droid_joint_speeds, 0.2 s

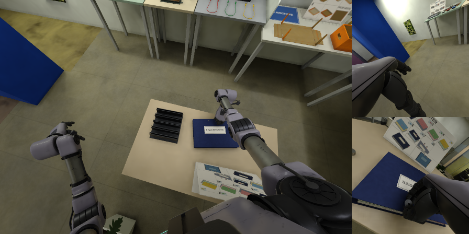R joints 31 21 33 31 -103 -163, 375 -449 829, 0 0 -100, -80 60 0, 22, tips 14 26 124, 22 65 126, 5 61 126, -11 40 66, -27 37 59. L joints 14 23 95 10 -68 27, 576 432 1047, 14 -6 -99, -92 -39 -11, 96, tips 15 12 123, 26 -105 124, 5 -106 125, -16 -106 122, -40 -102 103. Torso joints 615. Base. Camera 212 -21 1702, 34 -14 -93, -37 -93 0

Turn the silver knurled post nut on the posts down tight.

[0.00, 0.06, -0.01, 0.22, 0.05, 0.27, 0.82, 0.000, 0.000, 0.000, -0.001, -0.017, -0.001, 0.000, -0.010, 0.000, 0.000, 0.000, 0.000, 0.000, 0.000, 0.000, 0.01, -0.01, -0.01, 0.00, 0.00, 0.00, 0.00, 0.000, 0.000, 0.000, 0.000, 0.000, 0.000, 0.000, 0.000, 0.000, 0.000, 0.000, 0.000, 0.000, 0.000, 0.000, 0.000, 0.000, 0.000, 0.00]
